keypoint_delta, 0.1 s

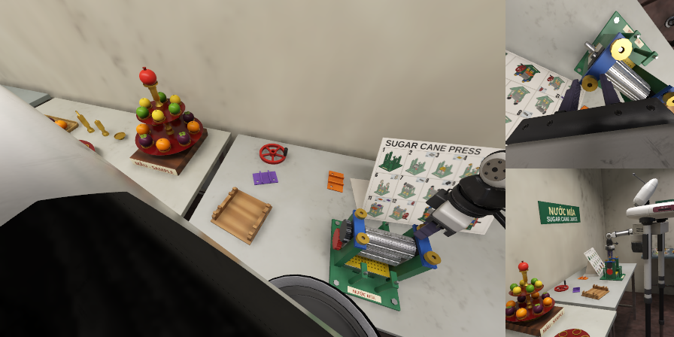R 432 462 205, 0 100 0, -83 0 -55, 37. Base. Head 34 49. Camera 667, 0 75 66, 100 0 0

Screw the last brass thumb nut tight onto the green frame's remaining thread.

R498482495499500502501500498 B500500500
